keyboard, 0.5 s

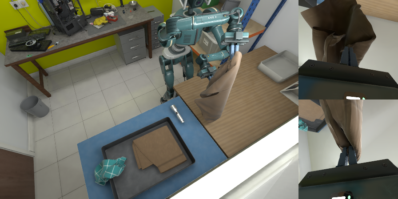R 396 486 545, -6 54 -84, 100 1 -6, 6. L 406 749 592, 31 24 -92, 94 1 33, 2. Base. Camera 1021, -4 84 54, 100 4 0

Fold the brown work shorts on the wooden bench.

R> d2 f4 w3 i2 q6 j1 x1 L> d20 r7 w9 i5 e4 l4 x2
